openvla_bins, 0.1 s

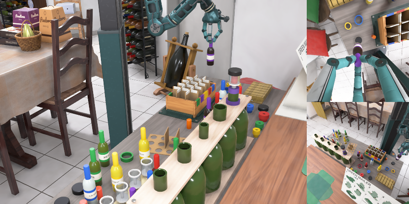R 297 -320 1744, 4 89 45, -98 13 -17, 11, tips 0 -14 152, 12 7 152, -12 7 152. Base. Camera 751, -4 -90 -44

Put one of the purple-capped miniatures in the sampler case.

122 134 111 127 135 130 21 128 128 128 128 128 128 128 128 128 128 128 128
